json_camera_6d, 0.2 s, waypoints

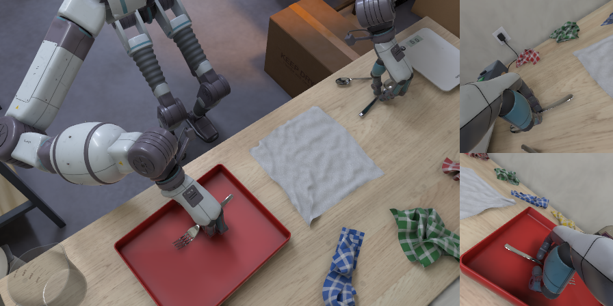R -61 167 987, 1 50 86, 71 61 -36, 8, tips 24 38 133, 26 78 135, 9 54 93. L 443 -176 1163, 0 51 86, -73 -59 35, 1, tips 21 -46 153, 29 -68 154, 6 -67 154. Base. Camera 1790, 0 -50 -87
{"right": {"position": [-0.061, 0.167, 0.987], "rotation": [0.709, -0.613, 0.348, 0.705, 0.610, -0.362], "gripper": 0.008, "thumb": [0.024, 0.038, 0.133], "index": [0.026, 0.078, 0.135], "middle": [0.009, 0.054, 0.093]}, "left": {"position": [0.443, -0.176, 1.163], "rotation": [-0.687, 0.628, -0.366, -0.727, -0.591, 0.351], "gripper": 0.001, "thumb": [0.021, -0.046, 0.153], "index": [0.029, -0.068, 0.154], "middle": [0.006, -0.067, 0.154]}, "base": [0.000, 0.000, 0.000]}

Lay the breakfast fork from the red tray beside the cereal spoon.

{"right": {"position": [-0.061, 0.167, 0.987], "rotation": [0.709, -0.613, 0.349, 0.705, 0.610, -0.361], "gripper": 0.002, "thumb": [0.024, 0.042, 0.134], "index": [0.026, 0.074, 0.136], "middle": [0.009, 0.054, 0.092]}, "left": {"position": [0.443, -0.176, 1.162], "rotation": [-0.687, 0.628, -0.366, -0.727, -0.591, 0.350], "gripper": 0.000, "thumb": [0.023, -0.060, 0.148], "index": [0.029, -0.057, 0.150], "middle": [0.006, -0.063, 0.152]}, "base": [0.000, 0.000, 0.000]}
